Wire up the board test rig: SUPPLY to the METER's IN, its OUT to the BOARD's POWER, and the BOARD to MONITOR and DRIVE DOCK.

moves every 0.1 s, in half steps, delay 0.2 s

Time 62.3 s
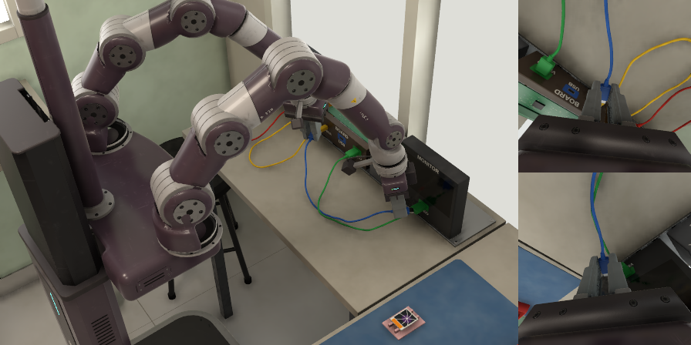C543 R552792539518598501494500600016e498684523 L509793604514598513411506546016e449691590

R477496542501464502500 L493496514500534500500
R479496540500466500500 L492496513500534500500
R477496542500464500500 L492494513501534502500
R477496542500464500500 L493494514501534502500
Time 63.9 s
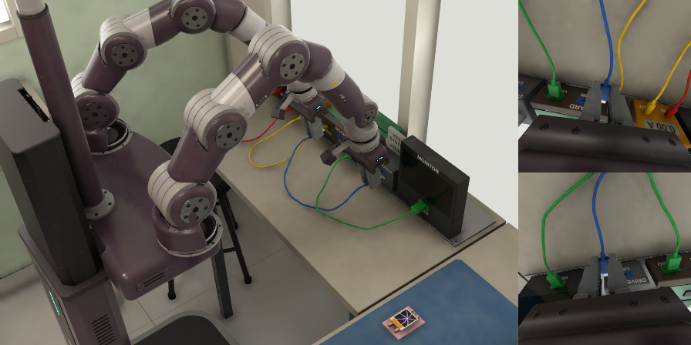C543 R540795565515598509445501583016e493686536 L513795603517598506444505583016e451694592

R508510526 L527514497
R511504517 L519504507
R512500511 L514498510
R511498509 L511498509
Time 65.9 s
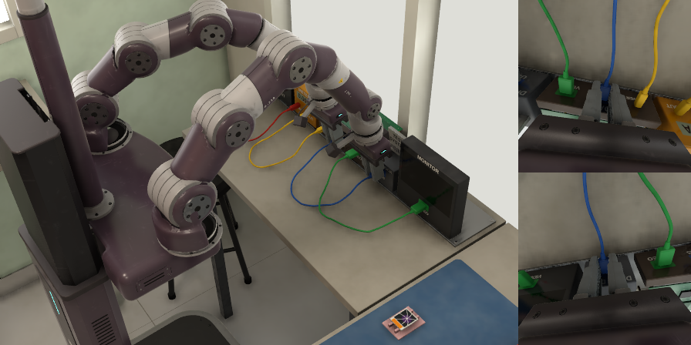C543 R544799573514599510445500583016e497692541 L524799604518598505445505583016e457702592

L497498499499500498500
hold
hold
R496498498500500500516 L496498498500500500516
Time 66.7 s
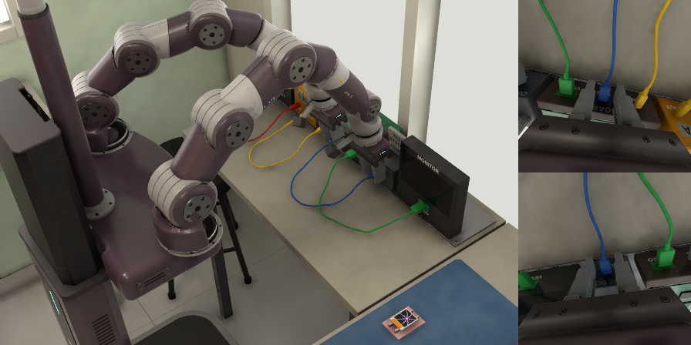C543 R544799573514598510445500583032e496692540 L523798603518598505445506583032e457702592

R492470496 L488472496
R484442487501500497500 L478444493502500499500
R473430470503500493500 L462430489505500497500
R467430457504500492500 L449428488508500494500
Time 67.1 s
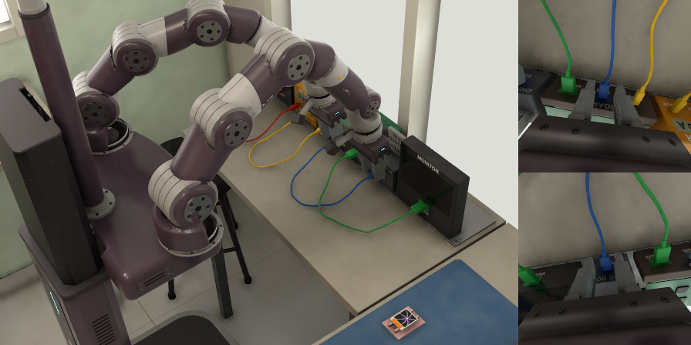C543 R542792572515598510445500583032e493687538 L521793603518598506445506583032e454697591

R465430451506500491500 L442430488510500493500
R467432450506500491538 L438432490510500493538
R467432450506500491500 L437434492512498492500
R467434450505502489500 L438434490512498492500
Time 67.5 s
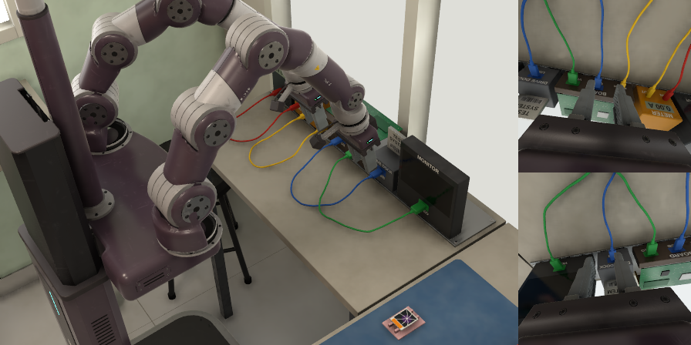C543 R535777561522596515445500583032e481673527 L509777600524596512445503583037e440681587

R470442455506502491500 L446442491508500494500
R477454465504500492500 L457454493507500496500
R488476482 L476476497
R496492493
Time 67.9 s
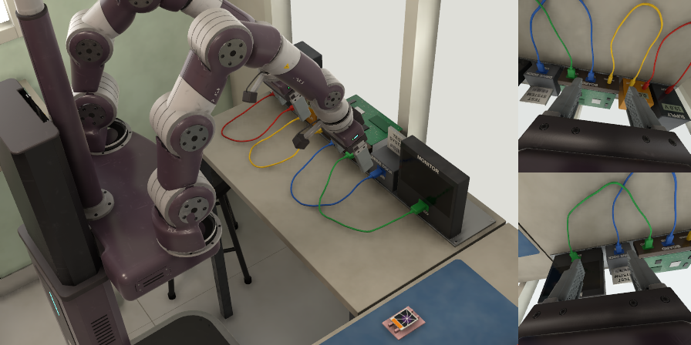C543 R529765552530593520445500583070e468665517 L498765598530594519445500583070e425671584

hold
hold
hold
hold
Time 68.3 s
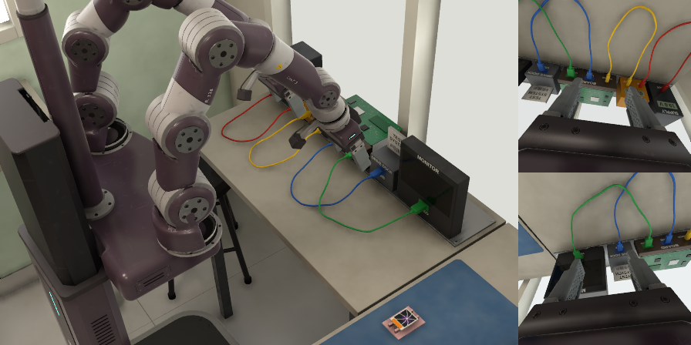C543 R529764551529594519445500583070e467664516 L497765598529594520444500583070e424671583

hold
hold
hold
hold
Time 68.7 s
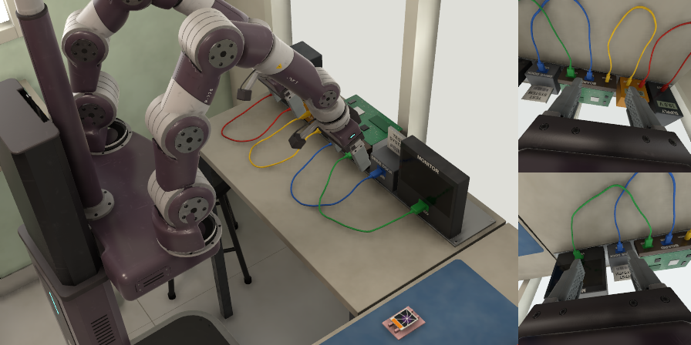C543 R529764551529594519445500583070e467664516 L497765598529594520444500583070e424671583

hold
hold
hold
hold
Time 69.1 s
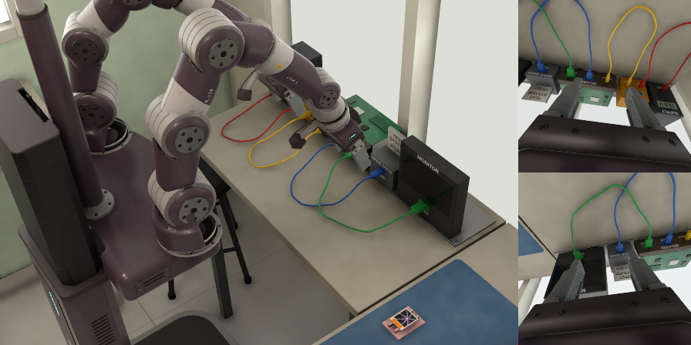C543 R529764551529594519445500583070e467664516 L497765598529594520444500583070e424671583

hold
hold
hold
hold
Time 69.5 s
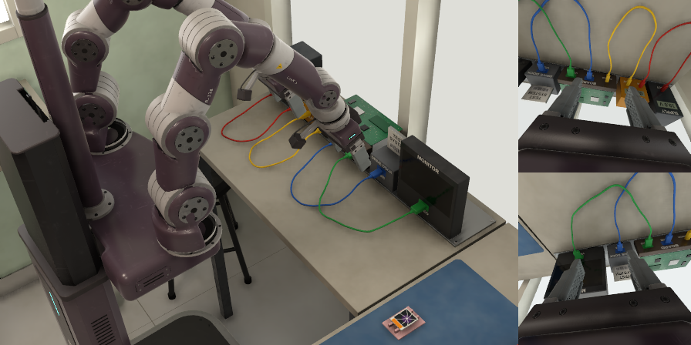C543 R529764551529594519445500583070e467664516 L497765598529594520444500583070e424671583

done
